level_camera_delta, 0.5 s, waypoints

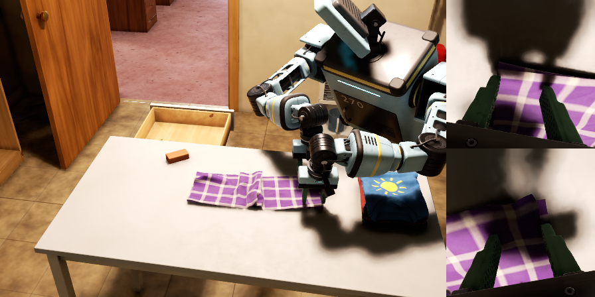R 263 963 1244, 0 98 -19, 100 -1 -6, 47. L 263 962 1136, 0 98 19, -100 -1 5, 46. Base. Camera 1813, -1 56 83, 100 1 0

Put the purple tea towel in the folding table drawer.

R503513503 L500511500500500500500 B500500500
